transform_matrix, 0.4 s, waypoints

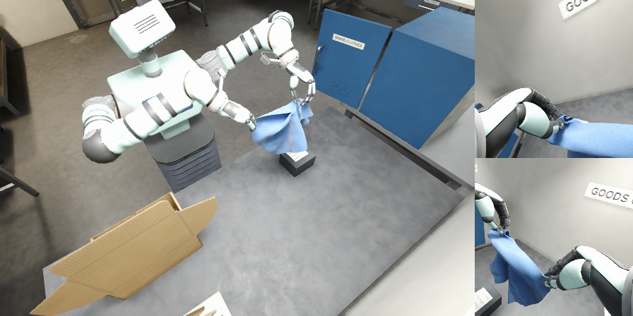R 463 145 423, 0 49 -87, 98 17 10, 0, tips 11 35 105, 18 43 106, 3 41 105. L 483 312 437, 28 -24 -93, -86 -49 -13, 1, tips 13 -34 103, 17 -48 105, 3 -48 104. Base. Camera 884 -138 925, -54 28 -79, 54 84 -7
right matrix: -0.197 0.981 0.000 0.463 0.855 0.171 0.490 0.145 0.481 0.097 -0.872 0.423; gripper: 0.000; thumb: 0.011 0.035 0.105; index: 0.018 0.043 0.106; middle: 0.003 0.041 0.105
left matrix: 0.420 -0.864 0.277 0.483 -0.839 -0.486 -0.244 0.312 0.345 -0.130 -0.930 0.437; gripper: 0.001; thumb: 0.013 -0.034 0.103; index: 0.017 -0.048 0.105; middle: 0.003 -0.048 0.104
base: 0.000 0.000 0.000

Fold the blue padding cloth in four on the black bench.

right matrix: -0.258 0.963 0.083 0.467 0.918 0.217 0.333 0.143 0.302 0.162 -0.939 0.449; thumb: 0.014 0.048 0.101; index: 0.017 0.034 0.103; middle: 0.003 0.037 0.103
left matrix: 0.318 -0.908 0.273 0.477 -0.846 -0.402 -0.350 0.309 0.427 -0.120 -0.896 0.416; gripper: 0.000; thumb: 0.013 -0.039 0.101; index: 0.018 -0.045 0.103; middle: 0.003 -0.049 0.104
